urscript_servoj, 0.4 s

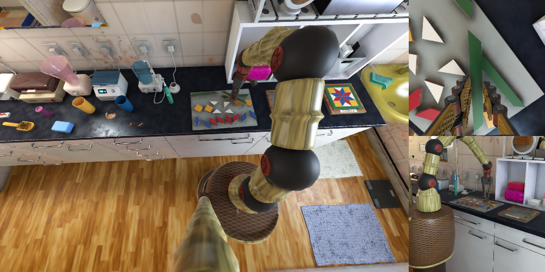R joints -4 17 31 86 0 45 -59, 619 48 71, 0 1 -100, 89 -46 0, 20. Torso joints 247. Camera 34 197 812, 36 3 -93, 9 -100 0
servoj([-0.0770, 0.2977, 0.5389, 1.5085, 0.0084, 0.7870, -1.0245])
rq_move(215)
set_torso([0.247])

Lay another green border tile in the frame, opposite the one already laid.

servoj([0.0819, 0.2931, 0.5403, 1.5130, -0.0032, 0.7847, -0.8493])
rq_move(223)
